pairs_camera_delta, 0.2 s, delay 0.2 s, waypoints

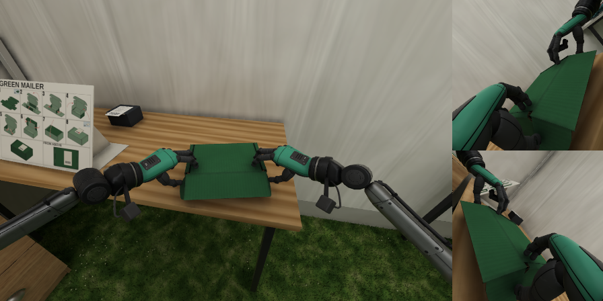R 116 63 514, -41 41 81, -66 -75 4, 52, tips 14 16 124, 23 84 126, 6 83 125, -10 41 60, -21 40 54. L -119 68 505, 37 38 84, -60 79 -9, 51, tips 15 -16 124, 24 -82 125, 6 -82 125, -10 -41 60, -22 -40 55. Base. Head 0 21. Camera 1201, 0 -81 -59

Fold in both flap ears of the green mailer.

R: position x=-2 y=+2 z=+7 rotation rx=-0.2 ry=-0.9 rz=+0.9 grip=+14 thumb thumb_x=+1 thumb_y=-11 thumb_z=+1 index index_x=+0 index_y=+6 index_z=-1 middle middle_x=+0 middle_y=+6 middle_z=+0 ring ring_x=+0 ring_y=+0 ring_z=+3 little little_x=+0 little_y=+0 little_z=+3 | L: position x=+0 y=+1 z=+6 rotation rx=+0.1 ry=+0.7 rz=-1.0 grip=+15 thumb thumb_x=+0 thumb_y=+11 thumb_z=+0 index index_x=+0 index_y=-7 index_z=+0 middle middle_x=+0 middle_y=-7 middle_z=+0 ring ring_x=+0 ring_y=+0 ring_z=+3 little little_x=+1 little_y=+0 little_z=+3 | head pan=+0.2 tilt=+0.1
